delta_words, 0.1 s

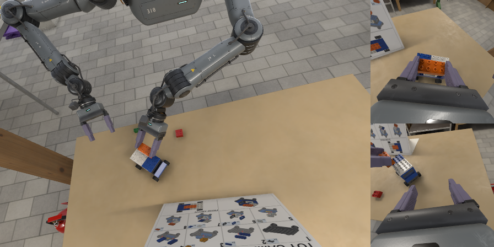R -454 646 330, 30 57 -76, -93 0 -37, 80. L -252 639 249, -44 59 -68, -84 0 54, 62. Camera 785, -14 87 47, 99 15 0

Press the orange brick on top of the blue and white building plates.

R right 0 L left 3 down 1 near 4 tipaway 0 close 9
